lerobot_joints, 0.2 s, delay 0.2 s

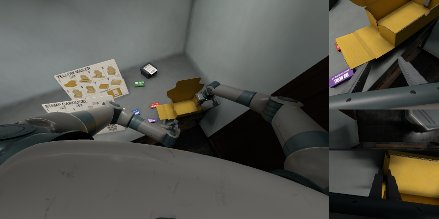R joints 56 28 -94 70 69 -54 -159, 622 -177 29, 5 13 -99, -45 89 10, 8. L joints 36 16 -108 102 -8 -91 100, 424 24 40, 65 5 -76, -7 -99 -13, 78. Torso joints 930. Base. Camera 118 12 874, 44 8 -90, 18 -98 0
{"right_j1.pos": 55.6, "right_j2.pos": 27.8, "right_j3.pos": -94.3, "right_j4.pos": 69.6, "right_j5.pos": 69.5, "right_j6.pos": -53.6, "right_j7.pos": -159.4, "right_grip.pos": 7, "left_j1.pos": 36.1, "left_j2.pos": 16.0, "left_j3.pos": -108.2, "left_j4.pos": 102.2, "left_j5.pos": -8.3, "left_j6.pos": -91.4, "left_j7.pos": 100.4, "left_grip.pos": 61, "t1.pos": 930.0, "forward.pos": 0.0, "left.pos": 0.0, "turn_left.pos": 0.0}

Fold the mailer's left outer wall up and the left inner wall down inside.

{"right_j1.pos": 57.0, "right_j2.pos": 26.7, "right_j3.pos": -98.2, "right_j4.pos": 72.1, "right_j5.pos": 63.2, "right_j6.pos": -54.8, "right_j7.pos": -152.5, "right_grip.pos": 0, "left_j1.pos": 45.8, "left_j2.pos": 3.3, "left_j3.pos": -106.3, "left_j4.pos": 92.0, "left_j5.pos": 23.3, "left_j6.pos": -101.3, "left_j7.pos": 70.5, "left_grip.pos": 61, "t1.pos": 930.2, "forward.pos": 0.0, "left.pos": 0.0, "turn_left.pos": 0.0}
